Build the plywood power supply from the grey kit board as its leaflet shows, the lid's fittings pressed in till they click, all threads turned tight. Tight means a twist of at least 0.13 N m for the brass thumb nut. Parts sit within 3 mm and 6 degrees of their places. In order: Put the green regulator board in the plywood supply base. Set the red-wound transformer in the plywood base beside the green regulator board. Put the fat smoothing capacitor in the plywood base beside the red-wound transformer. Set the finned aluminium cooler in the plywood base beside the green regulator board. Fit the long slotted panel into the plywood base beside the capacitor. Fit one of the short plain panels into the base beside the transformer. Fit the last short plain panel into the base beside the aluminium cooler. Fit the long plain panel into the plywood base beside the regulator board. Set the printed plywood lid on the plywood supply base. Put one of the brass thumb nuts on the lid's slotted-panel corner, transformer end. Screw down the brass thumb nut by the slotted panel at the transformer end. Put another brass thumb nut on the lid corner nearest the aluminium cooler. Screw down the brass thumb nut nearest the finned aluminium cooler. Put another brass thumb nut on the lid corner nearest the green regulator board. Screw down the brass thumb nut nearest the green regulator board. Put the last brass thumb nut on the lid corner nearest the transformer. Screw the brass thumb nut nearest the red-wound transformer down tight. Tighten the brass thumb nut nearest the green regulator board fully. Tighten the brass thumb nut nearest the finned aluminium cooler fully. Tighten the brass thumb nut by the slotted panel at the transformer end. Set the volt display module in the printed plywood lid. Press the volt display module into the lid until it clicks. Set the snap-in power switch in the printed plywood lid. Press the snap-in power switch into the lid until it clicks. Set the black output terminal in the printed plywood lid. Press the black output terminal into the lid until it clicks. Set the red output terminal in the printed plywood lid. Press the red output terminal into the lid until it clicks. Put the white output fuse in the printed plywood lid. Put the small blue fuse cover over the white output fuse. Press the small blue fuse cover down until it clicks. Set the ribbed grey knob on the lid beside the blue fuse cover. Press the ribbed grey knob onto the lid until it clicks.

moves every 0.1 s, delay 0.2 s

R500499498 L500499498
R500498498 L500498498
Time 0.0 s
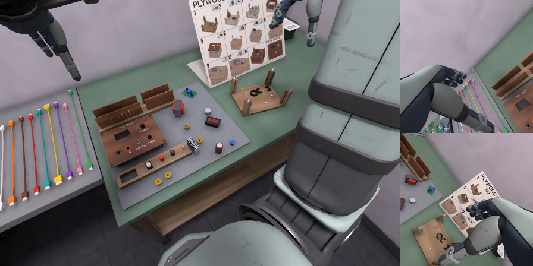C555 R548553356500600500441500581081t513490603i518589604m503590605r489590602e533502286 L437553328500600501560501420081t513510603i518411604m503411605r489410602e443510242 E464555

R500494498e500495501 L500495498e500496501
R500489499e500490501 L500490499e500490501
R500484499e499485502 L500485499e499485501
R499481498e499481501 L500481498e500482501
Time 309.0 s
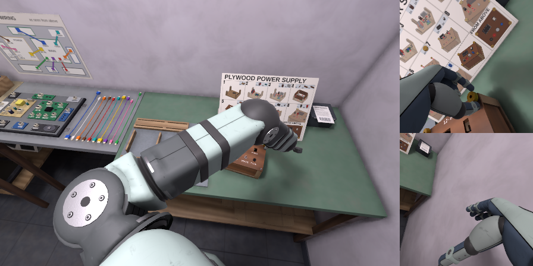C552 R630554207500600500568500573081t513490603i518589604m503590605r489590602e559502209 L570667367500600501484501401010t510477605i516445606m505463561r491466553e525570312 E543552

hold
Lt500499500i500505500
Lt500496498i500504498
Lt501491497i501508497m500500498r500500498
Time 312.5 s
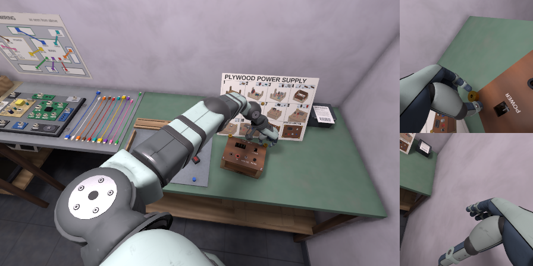C552 R631554207500600500568500573081t513490603i518589604m503590605r489590602e559502209 L569668367501600500401501516016t514481605i513441606m505462555r491465550e506585330 E543552

L498498498m500500502r500501504
L498496498m500500502
L498491498r500500501
L496484498m500500502
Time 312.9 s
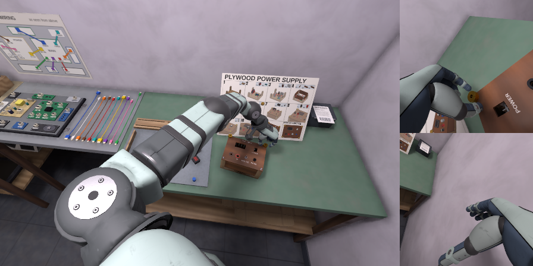C552 R630554207500600500568500573081t513490603i518589604m503590605r489590602e559502209 L569668367501600500401501516016t513481605i513440606m505463559r492466555e506585331 E543552

L485481496
L467485493
L451490490m500501501
L441496489
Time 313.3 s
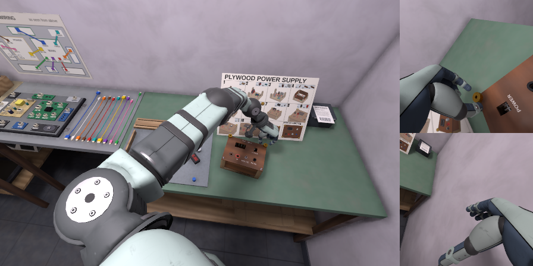C552 R630554207500600500568500573081t513490603i518589604m503590605r489590602e559502209 L566662366501600500401501516016t513481605i513440606m505463561r492466556e507576330 E543552

L437499488
L435500488500499501500
L435500488
L436500488
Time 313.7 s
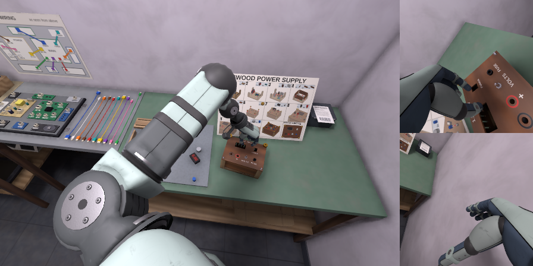C552 R630554207500600500568500573081t513490603i518589604m503590605r489590602e559502209 L544660362501600500401501515016t513481605i513440606m505464562r492466556e506562331 E543552

L437500488499499500500
L437500488
L437500488
L436500488500500501500e464498514
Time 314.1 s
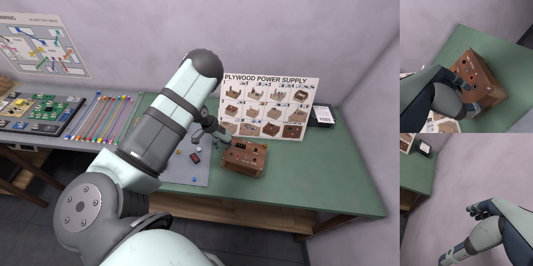C552 R631554207500600500568500573081t513490603i518589604m503590605r489590602e559502209 L517660357501600500401501514016t513481605i513440606m505464562r492466556e498557334 E543552

L437499488500499501500e454495514
L437499488e450497512
L438499488e449497508
L437500488500499500500e450500505
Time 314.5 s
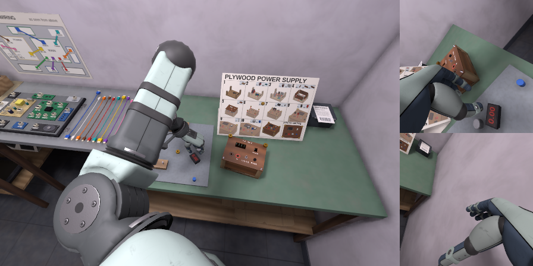C552 R631554207500600500568500573081t513490603i518589604m503590605r489590602e559502209 L491660352501600500401501512016t513481605i513440606m505464562r492466556e482556340 E543552

L438500489e451502502
L438499489e450502498
L440499489500499500500e454505496
L442500489e454504492
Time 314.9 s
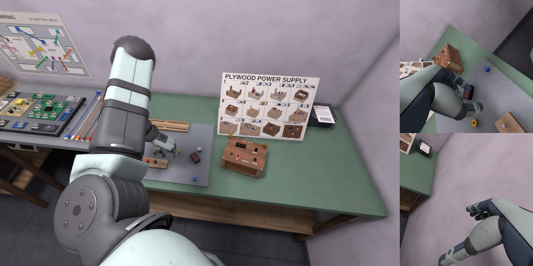C552 R631553207500600500568500573081t513490603i518589604m503590605r489590602e560502209 L464660346501600500401501511016t513481605i513440606m505464562r492466556e461555342 E543552

L455500491e464504492
L473499494e479501494
L488499497e493501498
L497499499
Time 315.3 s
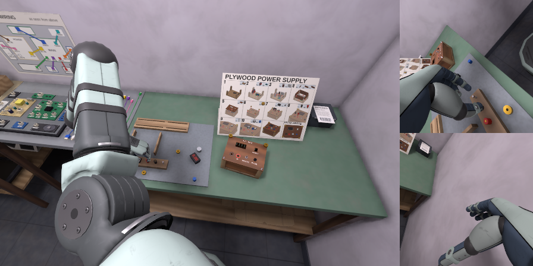C552 R631553207500600500568500573081t513490603i518589604m503590605r489590602e560503209 L442660342501600500401501510016t513481605i513440606m505464562r492466556e442557339 E543552

L500499499
hold
hold
hold
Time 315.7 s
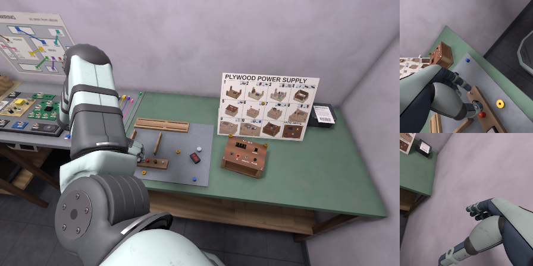C552 R631553207500600500568500573081t513490603i518589604m503590605r489590602e560503209 L438660341501600500401501510016t513481605i513440606m505464562r492466556e440558339 E543552

hold
L501500498
hold
L501499498
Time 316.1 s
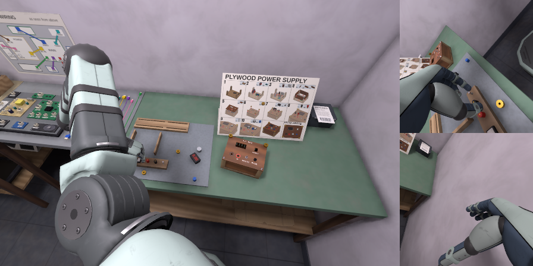C552 R631553207500600500568500573081t513490603i518589604m503590605r489590602e560503209 L438660341501600500401501510016t513481605i513440606m505464562r492466556e440558339 E543552

hold
hold
L500503499
L500509499
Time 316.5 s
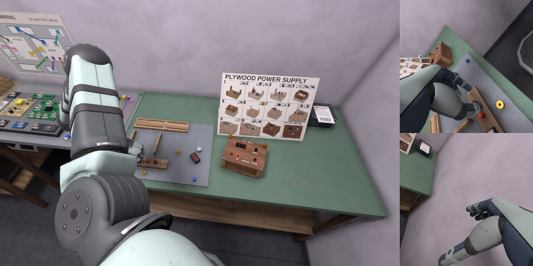C552 R631553207500600500568500573081t513490603i518589604m503590605r489590602e560503209 L438660341501600500401501510016t513481605i513440606m505464562r492466556e440558339 E543552

L499522499
L499532500500500501500
L498536500
L499535499
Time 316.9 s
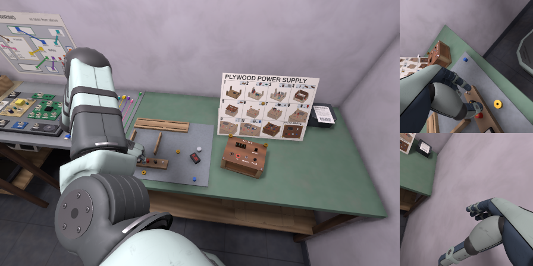C552 R631553207500600500568500573081t513490603i518589604m503590605r489590602e560503209 L438665341501600500401501510016t513481605i513440606m505464562r492466556e438561339 E543552

L500531498
L500526499
L500517499
L500509499
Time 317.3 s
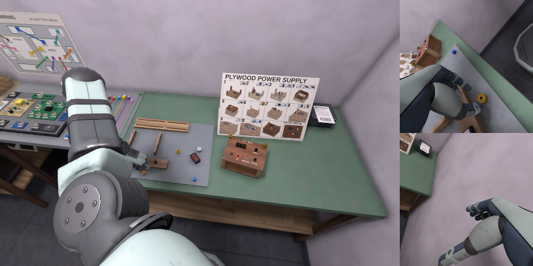C552 R631553207500600500568500573081t513490603i518589604m503590605r489590602e560503209 L438680341500600500401500510016t513481605i513440606m505464562r492466556e432571337 E543552

hold
hold
hold
Lt500496500i500505500
